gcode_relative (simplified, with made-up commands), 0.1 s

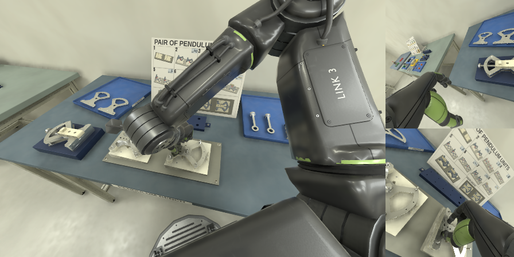R 346 -57 53, -3 -6 -100, 85 -52 0, 8, tips 15 30 124, 16 62 125, 7 45 63, -10 43 56, -22 42 51. L 419 481 181, 1 0 -100, -96 -26 -1, 80, tips 15 1 124, 24 -95 125, 7 -94 125, -10 -40 66, -22 -39 60. Base. Camera 96 -24 408, 64 -22 -73, -33 -94 0

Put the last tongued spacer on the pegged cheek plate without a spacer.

T1 G91 G1 X0.0 Y0.0 Z0.0 A0.0 B0.0 C0.0 S11.2
T1 M100 (thumb) 0.0 -2.8 0.1
T1 M100 (index) 0.0 2.8 0.2
